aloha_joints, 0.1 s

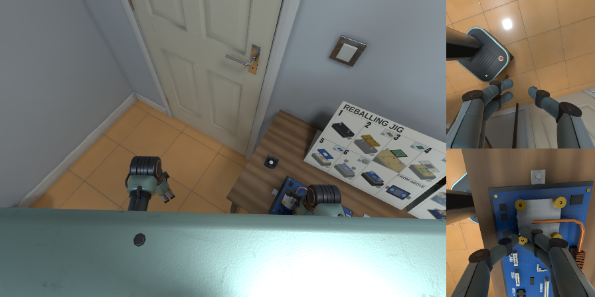R joints -27 9 103 8 -77 33, 253 -278 46, -1 0 -100, 86 -51 -1, 3, tips 0 -11 146, 12 7 146, -12 11 147. L joints -18 -3 104 -4 -88 -140, 306 231 82, -3 3 -100, 77 64 -1, 24, tips 0 21 145, 12 -20 147, -12 -20 146. Torso joints 932. Base. Camera 113 2 872, 44 1 -90, 3 -100 0
[-0.311, -0.046, 1.816, -0.070, -1.537, -2.452, 0.19, 0.000, 0.021, 0.145, 0.012, -0.020, 0.147, -0.012, -0.020, 0.146, -0.465, 0.150, 1.800, 0.143, -1.337, 0.569, 0.02, 0.000, -0.011, 0.146, 0.012, 0.007, 0.146, -0.012, 0.011, 0.147, 0.932, 0.000, 0.000, 0.000]

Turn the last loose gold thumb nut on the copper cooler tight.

[-0.311, -0.047, 1.816, -0.072, -1.537, -2.452, 0.19, 0.000, 0.021, 0.145, 0.012, -0.020, 0.147, -0.012, -0.020, 0.147, -0.463, 0.153, 1.799, 0.148, -1.336, 1.057, 0.00, 0.000, 0.000, 0.141, 0.012, 0.001, 0.144, -0.012, 0.003, 0.144, 0.932, 0.000, 0.000, 0.000]
